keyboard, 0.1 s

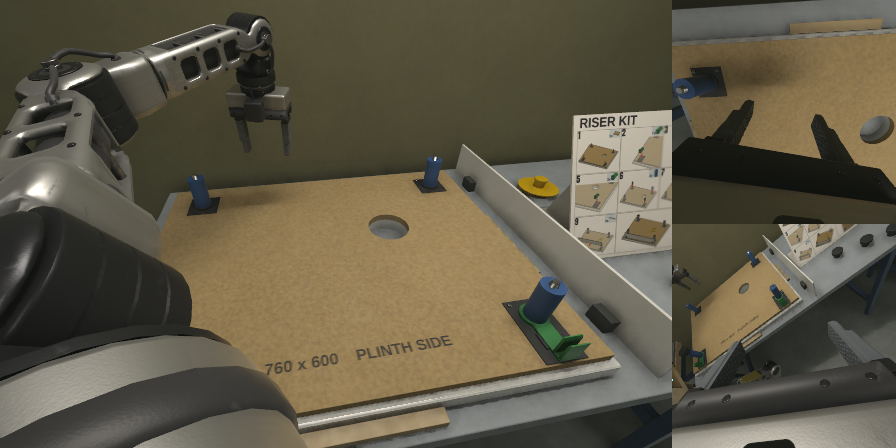R 362 97 -119, 0 58 81, 96 22 -16, 110. L -147 277 619, -1 99 10, 99 3 -11, 76. Base. Head 50 38. Camera 1233, 0 62 79, 100 0 0

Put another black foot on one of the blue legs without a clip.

L> d24 s3 k1 e2
